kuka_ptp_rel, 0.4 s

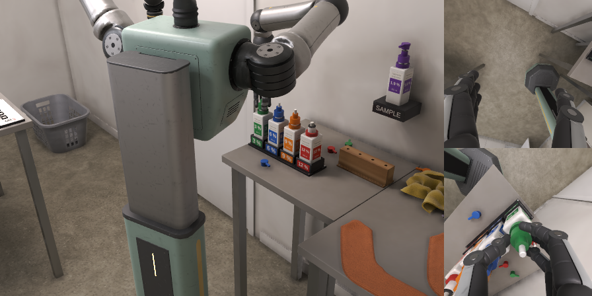R joints 104 8 -108 93 -73 13 141, 505 9 1018, 0 0 -100, 83 56 0, 30, tips 0 -19 144, 23 11 144, 0 28 147, -23 9 143. L joints -16 128 15 114 -68 31 -140, 442 428 1157, 0 0 -100, 0 -100 0, 126, tips 0 76 145, 23 -74 147, 0 -74 147, -23 -74 147. Torso joints 812. Base. Camera -917 -717 1720, 74 47 -48, 53 -85 -3

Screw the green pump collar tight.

R: PTP_REL {A1 0.93, A2 0.11, A3 -1.21, A4 0.46, A5 1.65, A6 0.86, A7 9.01}
R: GRIP(13.6)
R: SET_thumb({thumb_x 0.0, thumb_y 6.0, thumb_z -3.9})
R: SET_index({index_x 0.0, index_y -2.2, index_z -0.5})
R: SET_middle({middle_x 0.0, middle_y -4.4, middle_z -2.9})
R: SET_ring({ring_x 0.0, ring_y -1.9, ring_z -1.2})
